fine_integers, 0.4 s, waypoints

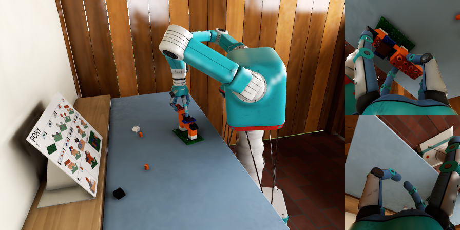R 396 -345 199, 1 0 -100, -29 96 -1, 11, tips 0 -13 111, 96 0 108, 0 12 111, -92 0 112. L 353 106 144, 1 0 -100, 84 54 1, 25, tips 0 19 122, 78 0 121, 0 -19 122, -81 0 120. Base. Camera 126 1216 651, 21 -88 -43, -98 -21 -5
39612,-34529,19930,-4603,31027,-71,1139,0,-1251,11109,9600,0,10844,0,1227,11072,-9173,0,11243,35295,10607,14426,14985,27544,101,2509,0,1925,12204,7808,0,12103,0,-1924,12239,-8062,0,12022,0,0,0

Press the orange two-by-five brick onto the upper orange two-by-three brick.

39609,-34504,19944,-4603,31027,-69,1168,0,-1252,11115,9628,0,10819,0,1253,11089,-9521,0,10910,34231,8673,13726,13856,28120,75,1065,0,-271,10850,7773,0,12121,0,1302,10016,-8454,0,11710,5,0,5
